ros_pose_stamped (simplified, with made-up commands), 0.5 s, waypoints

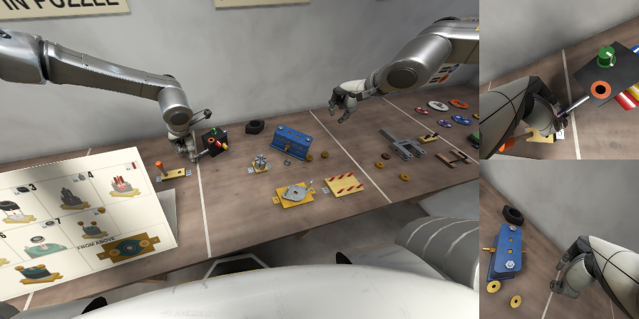R 533 -415 1018, 2 -15 -99, 99 14 0, 13, tips 15 30 134, 17 72 135, 7 47 80, -11 43 71. L 534 112 883, -36 -13 -92, -78 -51 38, 4, tips 16 -36 134, 18 -64 135, 7 -48 68, -11 -46 60. Base. Head -9 52. Camera 129 -13 1365, 61 -9 -79, -15 -99 0
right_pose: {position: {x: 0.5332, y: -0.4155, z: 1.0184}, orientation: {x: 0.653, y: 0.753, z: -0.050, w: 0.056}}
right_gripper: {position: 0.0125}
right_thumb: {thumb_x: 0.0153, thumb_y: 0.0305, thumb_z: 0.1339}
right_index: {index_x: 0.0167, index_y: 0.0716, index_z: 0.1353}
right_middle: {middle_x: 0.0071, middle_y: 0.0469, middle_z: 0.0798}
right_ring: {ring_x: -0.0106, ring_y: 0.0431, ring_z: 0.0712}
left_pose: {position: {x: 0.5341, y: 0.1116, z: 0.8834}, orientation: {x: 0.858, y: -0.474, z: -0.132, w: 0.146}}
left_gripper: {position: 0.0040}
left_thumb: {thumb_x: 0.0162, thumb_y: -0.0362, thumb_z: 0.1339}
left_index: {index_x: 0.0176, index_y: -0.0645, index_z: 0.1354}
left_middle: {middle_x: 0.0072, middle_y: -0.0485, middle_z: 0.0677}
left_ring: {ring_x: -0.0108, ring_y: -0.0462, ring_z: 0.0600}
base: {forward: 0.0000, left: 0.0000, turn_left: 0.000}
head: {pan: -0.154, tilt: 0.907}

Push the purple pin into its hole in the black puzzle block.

right_pose: {position: {x: 0.5333, y: -0.4157, z: 1.0182}, orientation: {x: 0.653, y: 0.753, z: -0.050, w: 0.056}}
right_thumb: {thumb_x: 0.0154, thumb_y: 0.0306, thumb_z: 0.1339}
right_index: {index_x: 0.0167, index_y: 0.0713, index_z: 0.1352}
right_middle: {middle_x: 0.0070, middle_y: 0.0470, middle_z: 0.0799}
right_ring: {ring_x: -0.0106, ring_y: 0.0433, ring_z: 0.0709}
left_pose: {position: {x: 0.5451, y: 0.0932, z: 0.8830}, orientation: {x: 0.858, y: -0.474, z: -0.131, w: 0.146}}
left_gripper: {position: 0.0000}
left_thumb: {thumb_x: 0.0182, thumb_y: -0.0524, thumb_z: 0.1288}
left_index: {index_x: 0.0200, index_y: -0.0476, index_z: 0.1293}
left_middle: {middle_x: 0.0072, middle_y: -0.0483, middle_z: 0.0674}
left_ring: {ring_x: -0.0107, ring_y: -0.0454, ring_z: 0.0606}
head: {pan: -0.154, tilt: 0.904}
